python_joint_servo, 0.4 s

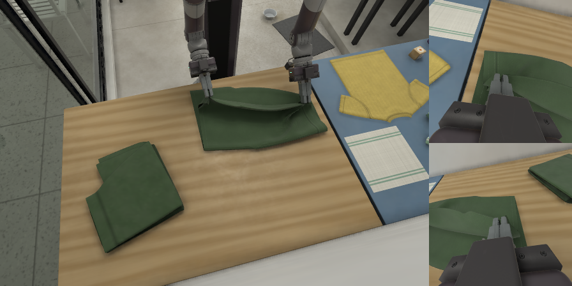R joints -3 44 84 68 1 -77 0, 432 -175 102, 87 2 -49, 3 -100 1, 5. L joints -1 55 56 70 0 -51 0, 525 179 74, 76 -1 -65, -2 -100 -1, 5. Torso joints 868. Base. Camera 996 -284 841, -44 10 -89, 24 97 -1
right.servo_j([-0.051, 0.768, 1.460, 1.186, 0.023, -1.340, -0.002])
right.gripper.move(0.005)
left.servo_j([-0.025, 0.968, 0.975, 1.228, 0.008, -0.898, -0.007])
left.gripper.move(0.005)
torso.move(0.868)
base.move(0.000, 0.000, 0.000)

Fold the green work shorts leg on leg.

right.servo_j([-0.055, 0.830, 1.481, 1.140, 0.028, -1.392, -0.005])
right.gripper.move(0.007)
left.servo_j([-0.023, 0.984, 0.987, 1.222, 0.004, -0.930, -0.005])
left.gripper.move(0.004)
